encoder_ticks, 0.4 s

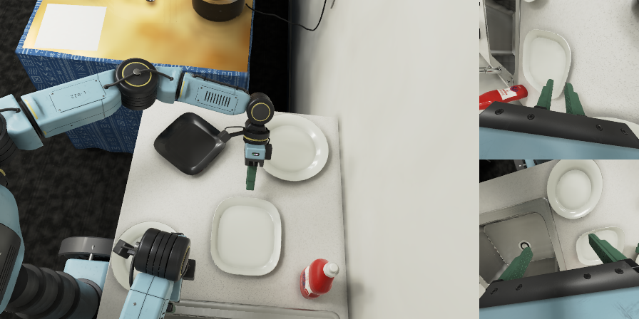R joints 99 10 -84 88 -81 98 -101, 421 18 1120, 0 0 -100, 0 100 0, 110. L joints 83 42 -95 47 135 -79 -3, 573 301 982, 0 -66 -76, -1 76 -66, 23. Torso joints 326. Camera 505 -106 1924, 3 45 -89, 99 7 7
3179,2160,1097,3049,1127,3166,902,110,2997,2523,962,2578,3584,1151,2017,23,326

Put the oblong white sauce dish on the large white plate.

3179,2160,1097,3049,1127,3166,902,110,2972,2511,969,2554,3581,1158,1997,23,326
